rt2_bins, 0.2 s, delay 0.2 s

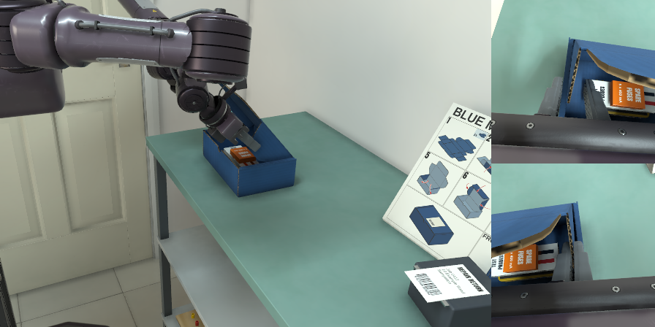R 535 -107 980, 72 0 -70, -3 -100 -3, 2. L 534 109 980, 72 1 -69, 4 -100 3, 27. Base. Camera 71 -1030 1470, 39 80 -46, 91 -42 4

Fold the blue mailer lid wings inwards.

0 128 128 128 128 128 128 254 118 128 137 128 128 128 190 128 128 128
